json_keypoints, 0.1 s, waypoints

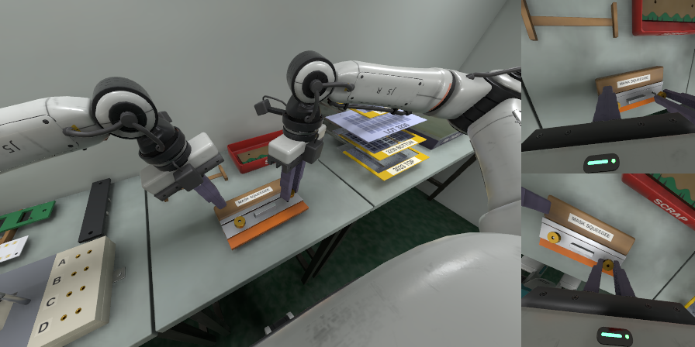R 370 -227 67, 0 0 -100, 36 -93 0, 24. L 415 -59 65, 2 -31 -95, 8 -95 31, 0. Base. Camera 144 -36 402, 65 -32 -69, -44 -90 0
{"right": {"points": [370.2, -227.3, 187.0, 361.8, -206.4, 67.1, 377.8, -247.7, 67.0]}, "left": {"points": [412.5, -21.6, 179.2, 415.6, -68.5, 68.3, 414.0, -49.6, 62.1]}, "base": [0.0, 0.0, 0.000]}

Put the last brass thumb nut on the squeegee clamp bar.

{"right": {"points": [369.9, -226.8, 184.7, 362.4, -208.0, 64.8, 376.7, -245.0, 64.6]}, "left": {"points": [412.1, -22.6, 180.2, 415.3, -69.1, 69.2, 413.9, -50.1, 63.0]}}
